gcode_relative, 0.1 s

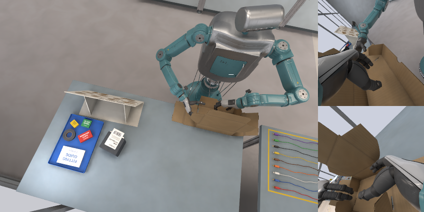R 475 -113 965, -2 100 -7, 96 0 -28, 77, tips 15 0 124, 21 93 125, 6 92 125. L 430 14 972, 2 -1 -100, -9 100 -1, 55, tips 16 -12 124, 21 -82 125, 4 -82 125. Base. Camera 978 -316 2056, -39 -7 -92, -24 97 3

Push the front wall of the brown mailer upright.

T1 G91 G1 X0.0 Y0.0 Z0.0 A0.0 B0.0 C0.0 S80.4
T1 M100 (middle) -0.3 1.1 0.0
T2 G91 G1 X-7.9 Y-3.0 Z0.5
